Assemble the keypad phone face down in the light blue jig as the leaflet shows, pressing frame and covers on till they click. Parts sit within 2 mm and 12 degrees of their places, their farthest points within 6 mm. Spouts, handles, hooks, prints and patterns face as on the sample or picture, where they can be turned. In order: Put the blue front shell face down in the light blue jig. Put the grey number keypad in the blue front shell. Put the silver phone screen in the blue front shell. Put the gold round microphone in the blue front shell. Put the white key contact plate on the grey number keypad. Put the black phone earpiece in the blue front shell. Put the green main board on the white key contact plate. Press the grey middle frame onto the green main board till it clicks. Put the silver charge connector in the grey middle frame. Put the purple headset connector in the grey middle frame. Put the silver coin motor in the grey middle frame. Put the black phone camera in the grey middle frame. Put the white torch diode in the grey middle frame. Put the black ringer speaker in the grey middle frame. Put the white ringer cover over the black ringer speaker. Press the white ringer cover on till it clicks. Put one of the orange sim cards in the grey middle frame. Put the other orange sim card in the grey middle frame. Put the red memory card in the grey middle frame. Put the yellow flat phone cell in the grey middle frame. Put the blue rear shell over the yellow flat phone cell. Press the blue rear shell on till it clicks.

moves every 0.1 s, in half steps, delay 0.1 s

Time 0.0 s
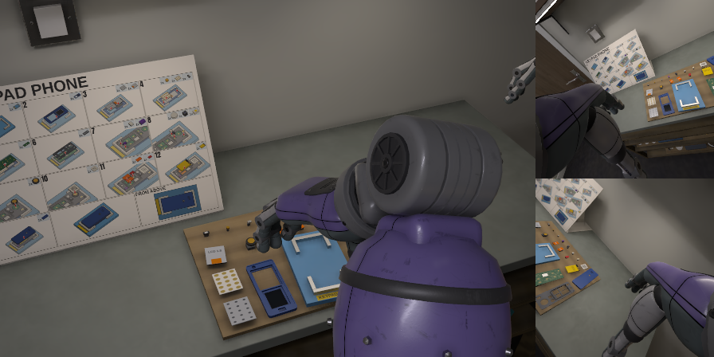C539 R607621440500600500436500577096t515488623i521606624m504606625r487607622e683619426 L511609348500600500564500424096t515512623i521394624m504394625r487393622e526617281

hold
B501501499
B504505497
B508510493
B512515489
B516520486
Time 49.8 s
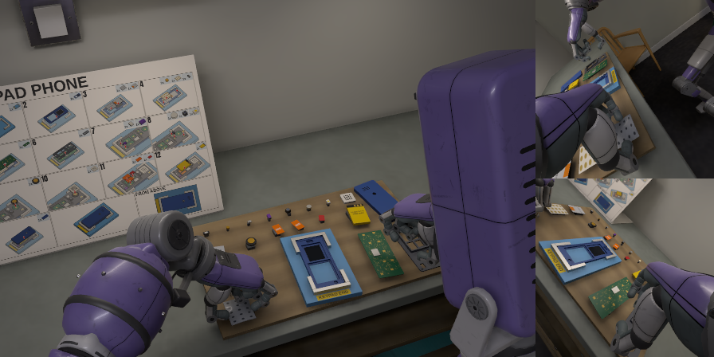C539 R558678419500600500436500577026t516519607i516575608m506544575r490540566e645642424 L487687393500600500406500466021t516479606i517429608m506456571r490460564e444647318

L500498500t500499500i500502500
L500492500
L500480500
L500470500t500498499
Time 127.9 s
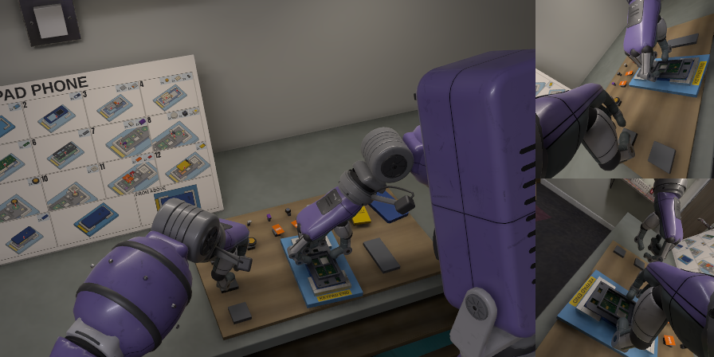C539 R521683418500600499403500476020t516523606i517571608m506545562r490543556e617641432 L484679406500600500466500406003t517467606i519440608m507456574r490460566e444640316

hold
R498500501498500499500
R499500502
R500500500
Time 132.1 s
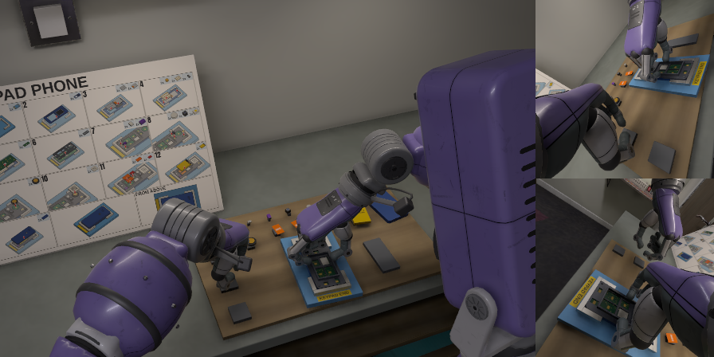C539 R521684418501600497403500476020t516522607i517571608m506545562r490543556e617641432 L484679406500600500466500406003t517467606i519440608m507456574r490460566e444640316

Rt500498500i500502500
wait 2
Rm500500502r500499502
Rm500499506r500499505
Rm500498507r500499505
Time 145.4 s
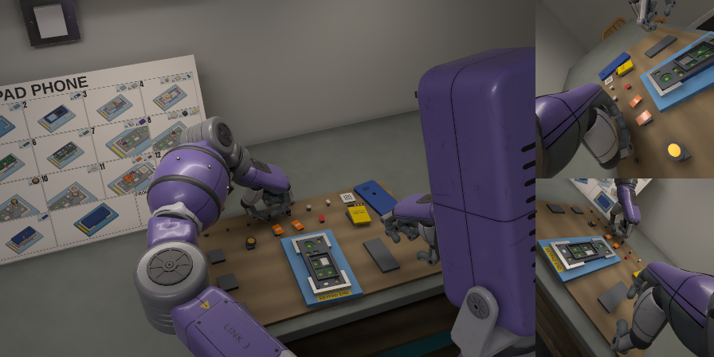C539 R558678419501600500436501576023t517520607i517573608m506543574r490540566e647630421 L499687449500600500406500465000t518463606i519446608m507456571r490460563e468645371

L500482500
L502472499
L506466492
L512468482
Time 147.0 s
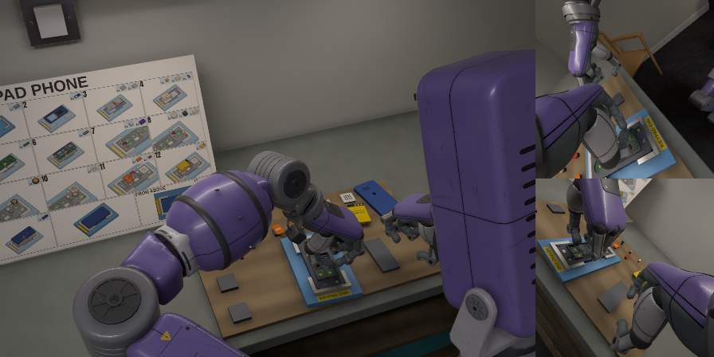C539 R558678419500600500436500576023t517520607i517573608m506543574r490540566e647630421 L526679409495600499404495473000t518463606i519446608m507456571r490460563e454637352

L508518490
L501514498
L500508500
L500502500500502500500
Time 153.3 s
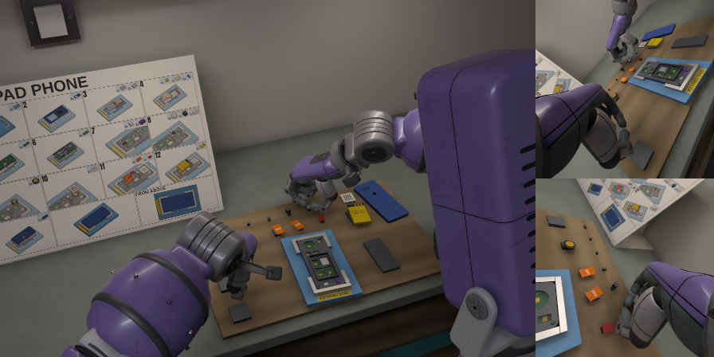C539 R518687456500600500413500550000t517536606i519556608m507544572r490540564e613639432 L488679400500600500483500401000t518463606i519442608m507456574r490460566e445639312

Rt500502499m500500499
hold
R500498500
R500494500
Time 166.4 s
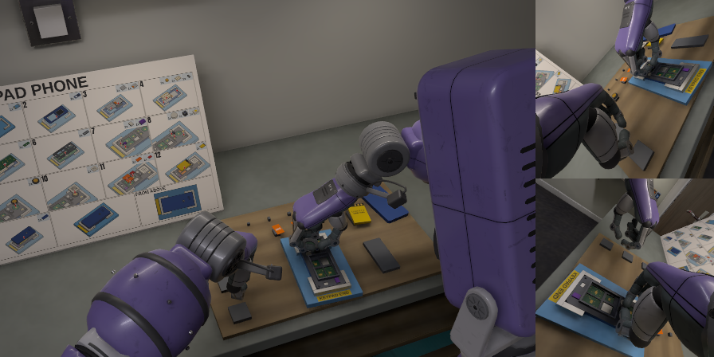C539 R519683424500600500402500482000t518537606i519555608m507543570r490541562e616641432 L488679400500600500483500401000t518463606i519442608m507456574r490460566e445639312

hold
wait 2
R500498500
R502498501499502498500
R500500500
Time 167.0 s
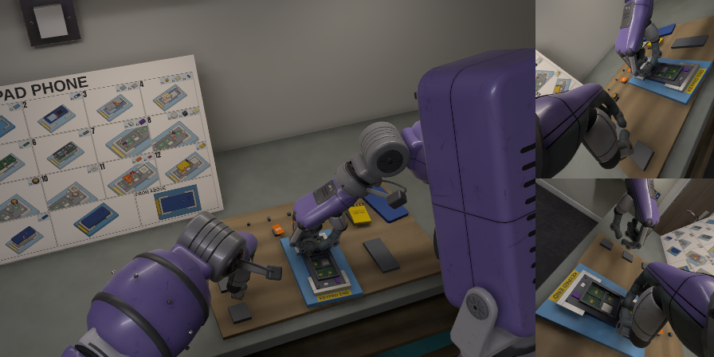C539 R519683424500600500402500483000t518537606i519555608m507543570r490541562e616641432 L488679400500600500483500401000t518463606i519442608m507456574r490460566e445639312

R498500499
hold
hold
hold
R500504500
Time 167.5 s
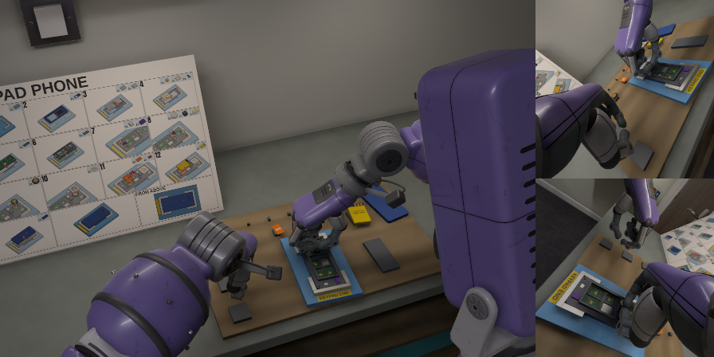C539 R519683424501600500401501483000t518537606i519555608m507543570r490541562e616641432 L488679400500600500483500401000t518463606i519442608m507456574r490460566e445639312

hold
R500504500
R500504500
hold
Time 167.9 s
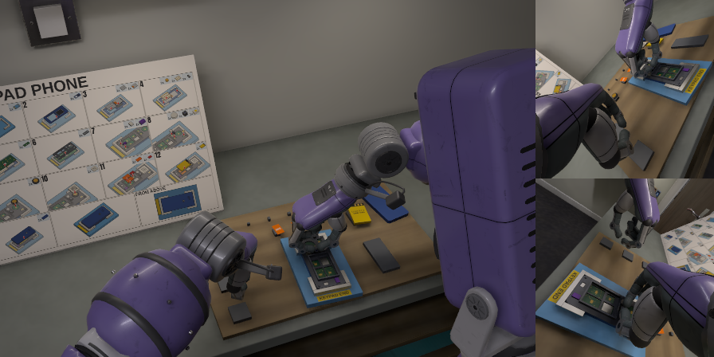C539 R519684424501600500401501483000t518537606i519555608m507543570r490541562e616641432 L488679400500600500483500401000t518463606i519442608m507456574r490460566e445639312

hold
hold
hold
Rt500501500i500499500
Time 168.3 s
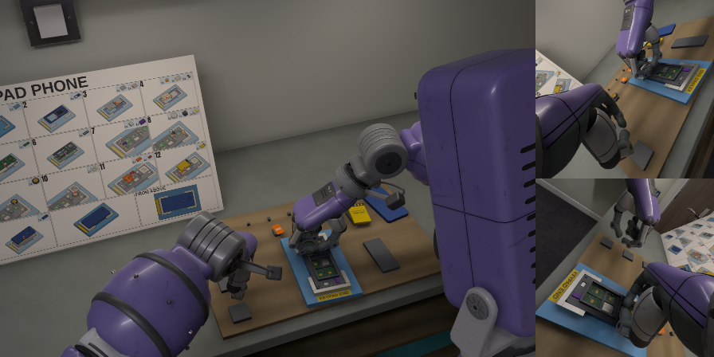C539 R519684424501600500401501483000t518537606i519555608m507543570r490541562e616641432 L488679400500600500483500401000t518463606i519442608m507456574r490460566e445639312

Rt500499500i500501500
hold
Rt500498500i500502500
Rt500499500i500503500m500500502r500500502
Rr500499503
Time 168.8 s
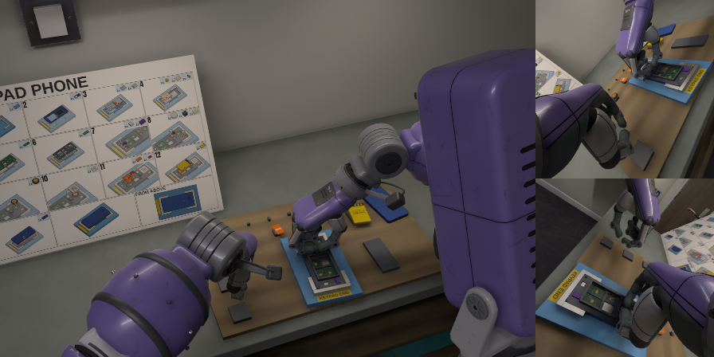C539 R519684424501600500401501483000t517535606i519557608m507543570r490541562e616641432 L488679400500600500483500401000t518463606i519442608m507456574r490460566e445639312

hold
Rm499500502r500499502
Rr500500501
Rm500500502
Rm500500501
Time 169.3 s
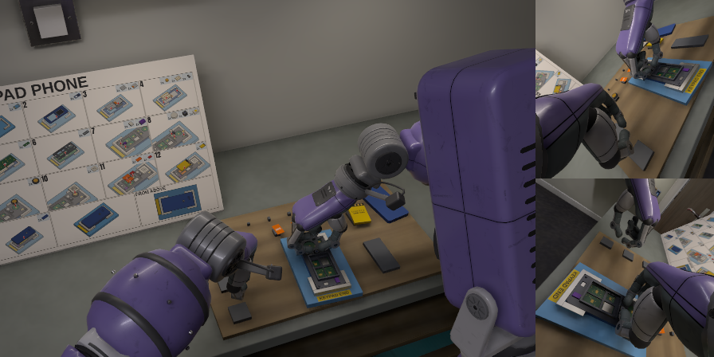C539 R519684424501600500401501483001t518535606i519559608m506543574r490540566e616641432 L488679400500600500483500401000t518463606i519442608m507456574r490460566e445639312

R500494500
R500484500
R502478506
R502478514500498500500
R507482533500496500500
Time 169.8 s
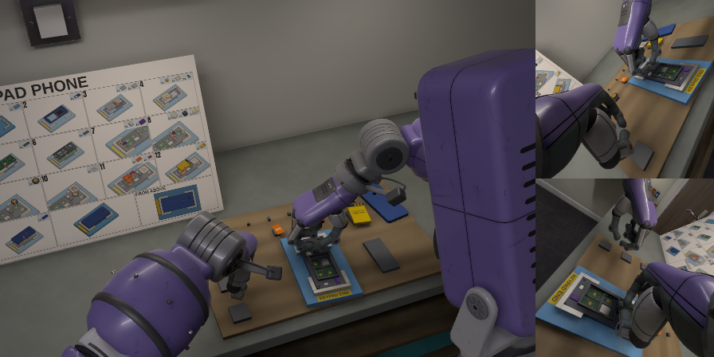C539 R519680425500600500402500482001t518535606i519559608m506543574r490540566e616640432 L488679400500600500483500401000t518463606i519442608m507456574r490460566e445639312

R509488549500492500500e502498499
R515496569500490500500
R517498583500488500500
R519502590500488500500
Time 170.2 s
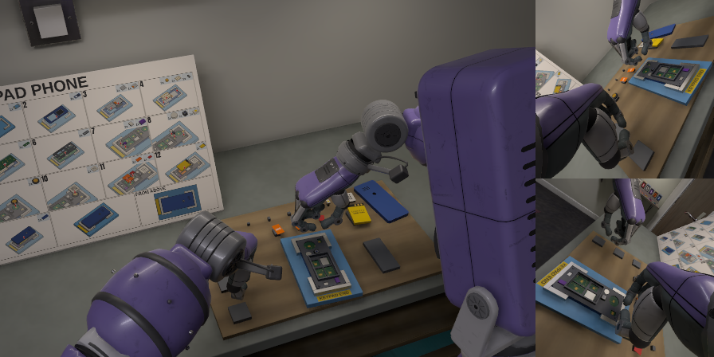C539 R522678439500600500403500475001t518535606i519559608m506543574r490540566e615641432 L488679400500600500483500401000t518463606i519442608m507456574r490460566e445638312

R517502591500488500500
R517506583500488500500
R514510573502490499500
R511518553502494499500
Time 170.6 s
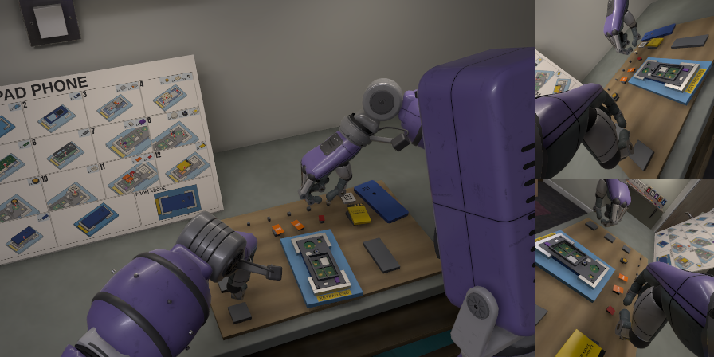C539 R525679455500600499405500468001t518535606i519559608m506543574r490540566e610644432 L488679400500600500483500401000t518463606i519442608m507456574r490460566e445638312

R507524533502496499500
R504522515
R500518506
R498510501500500500500
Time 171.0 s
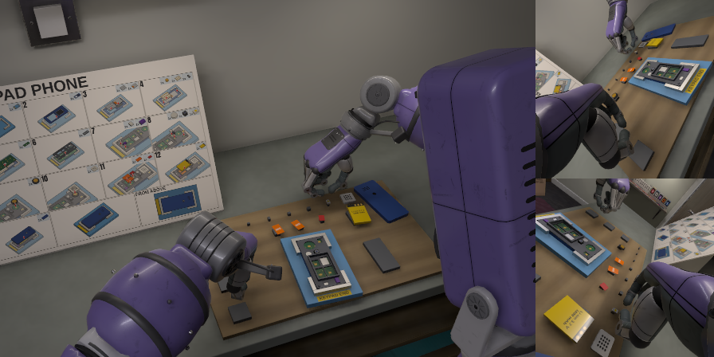C539 R526684461500600500406500466001t518535606i519559608m506543574r490540566e608647432 L488679400500600500483500401000t518463606i519442608m507456574r490460566e445638312

Re504494499
R500500500
hold
hold
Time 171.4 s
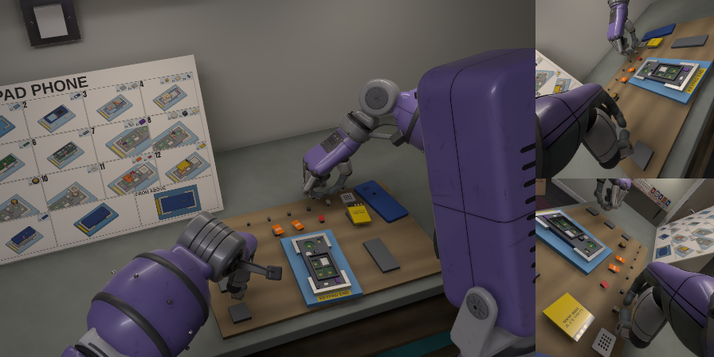C539 R526684461500600500406500466001t518535606i519559608m506543574r490540566e608646432 L488679400500600500483500401000t518463606i519442608m507456574r490460566e445639312

R503504495
R505508488
R505508488
R504508493
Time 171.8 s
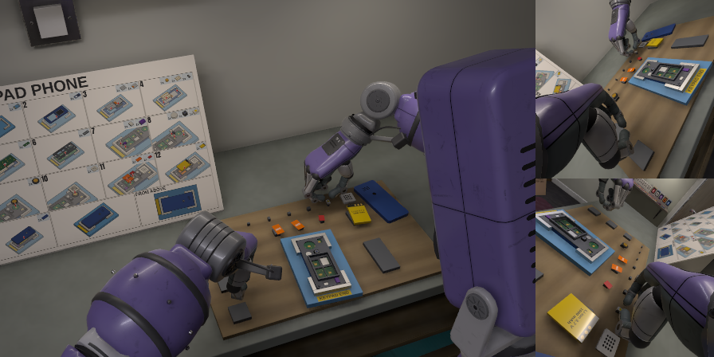C539 R527686460500600500406500466001t518535606i519559608m506543574r490540566e610647433 L488679400500600500483500401000t518463606i519442608m507456574r490460566e445639312

R501508496
hold
R500502500
Rt500503500i500496500
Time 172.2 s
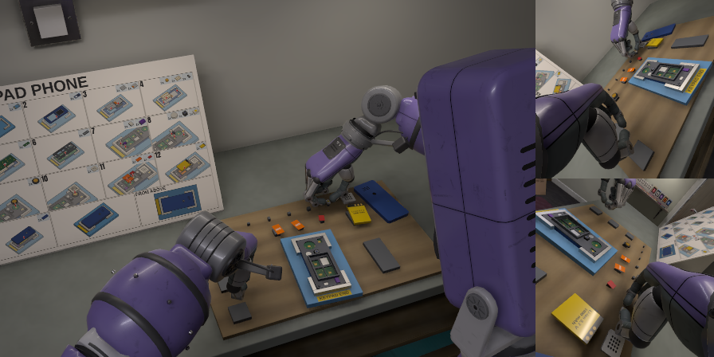C539 R527687459500600500406500466001t518535606i519559608m506543574r490540566e610647433 L488679400500600500483500401000t518463606i519442608m507456574r490460566e445639312

Rt500504500i500495500
Rt500504500i500495500
Ri501495500
Rt500498499i500498499
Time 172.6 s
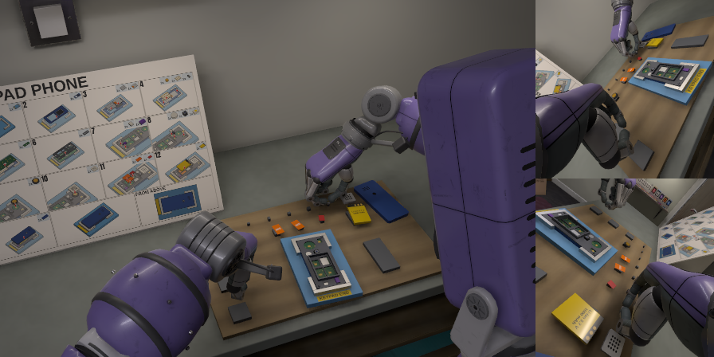C539 R527686459500600500406500466000t517538607i519555609m506543574r490540566e610647433 L488679400500600500483500401000t518463606i519442608m507456574r490460566e445639312

Rt500499499m500500499r500500499
Rm500500498r500500498
Rt500502499i500498499m500500497r500500497
hold
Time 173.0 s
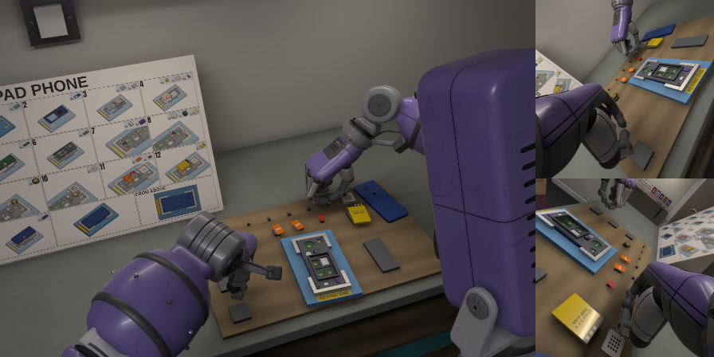C539 R527687459500600500406500466000t517537606i519554608m506543572r490540564e610647433 L488679400500600500483500401000t518463606i519442608m507456574r490460566e445639312

hold
R500498500
R500494500
R500484500
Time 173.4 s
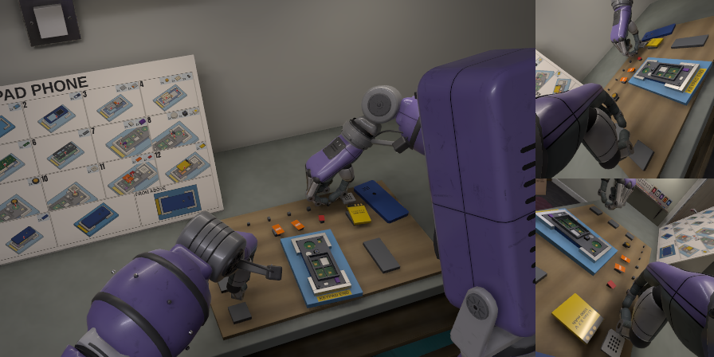C539 R527686459500600500406500465000t517537606i519554608m506543571r490540563e610647433 L488679400500600500483500401000t518463606i519442608m507456574r490460566e445639312

R499474498
R498470492500502500500
R495472481
R491476461500504500500
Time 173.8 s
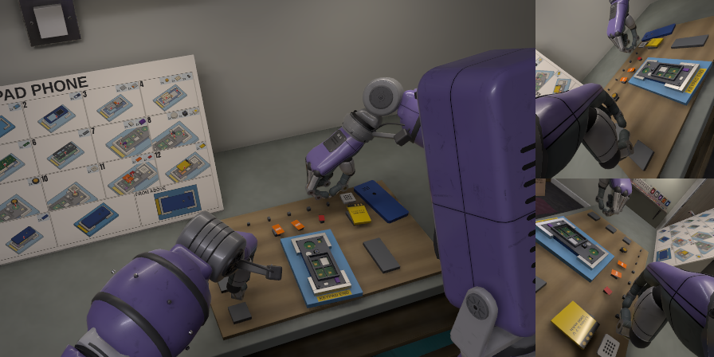C539 R527680457500600500406500466000t517537606i519554608m506543571r490540563e611645432 L488679400500600500483500401000t518463606i519442608m507456574r490460566e445639312

R486484442500506500500
R483494422500508500500e527490499
R479500410500510500500e522484498
R483504417498510501500
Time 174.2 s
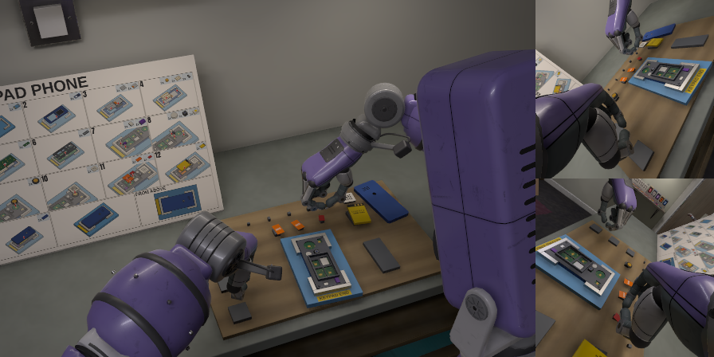C539 R523678440500600501404501473000t517537606i519553608m506543571r490540563e615642432 L488678400500600500483500401000t518463606i519442608m507456574r490460566e445639312

R484506428499508502500
R489514451
R493514473500502500500
R497514488
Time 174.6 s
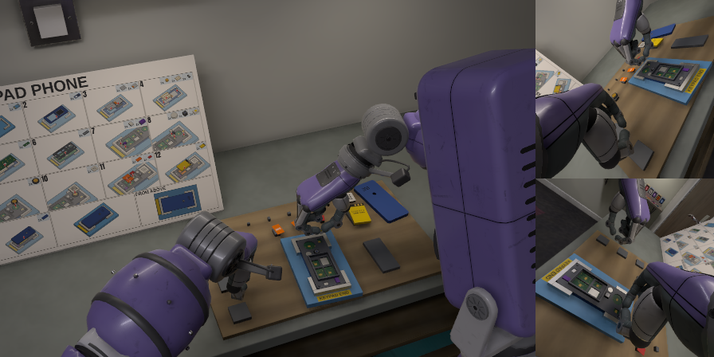C539 R521681431500600500403500476000t517537606i519553608m506543571r490540563e616642432 L488679400500600500483500401000t518463606i519442608m507456574r490460566e445639312

R499512496
hold
hold
hold
